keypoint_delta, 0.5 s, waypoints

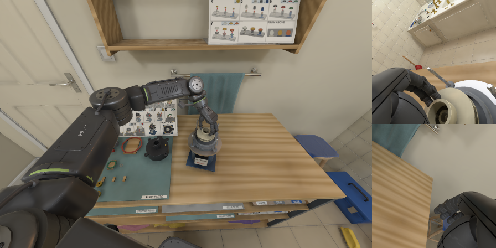R 477 225 146, 0 100 0, 31 0 95, 81, tips 13 -10 103, 18 89 104, 3 90 105, -11 90 102, -24 88 86. L 91 398 396, 0 100 0, -75 0 67, 38, tips 14 -13 104, 20 -64 105, 6 -63 105, -9 -36 47, -18 -35 42. Base. Head 18 42. Camera 608, 0 67 74, 100 0 0

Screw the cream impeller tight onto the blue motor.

R499500500501500501501500501 L500499500496501503505501497t499502500i500497500m500497500r500503504l500502504 B500500500 E499501
